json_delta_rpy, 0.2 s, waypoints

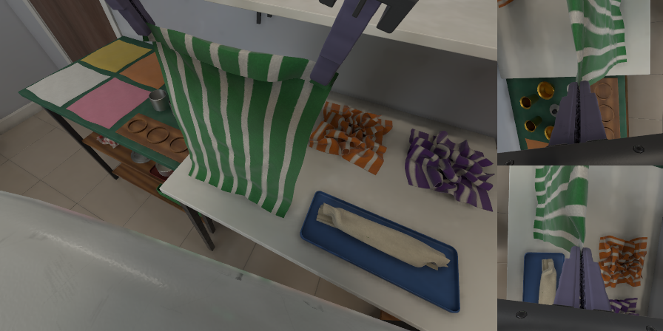R 393 10 1196, 36 13 -92, 92 -21 33, 3. L 435 292 1195, 32 -17 -93, -94 11 -34, 2. Base. Head 18 55. Camera 139 23 1334, 55 18 -82, 31 -95 0

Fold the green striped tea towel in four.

{"right": {"position": {"x": 42.0, "y": -6.4, "z": -40.8}, "rotation": {"roll": -1.4, "pitch": -2.1, "yaw": -0.5}, "grip": 0.00}, "left": {"position": {"x": 41.4, "y": -6.6, "z": -41.4}, "rotation": {"roll": 0.6, "pitch": -1.9, "yaw": 0.5}, "grip": 0.00}, "base": {"forward": 0.5, "left": 0.0, "turn_left": 0.0}, "head": {"pan": -0.1, "tilt": 0.0}}
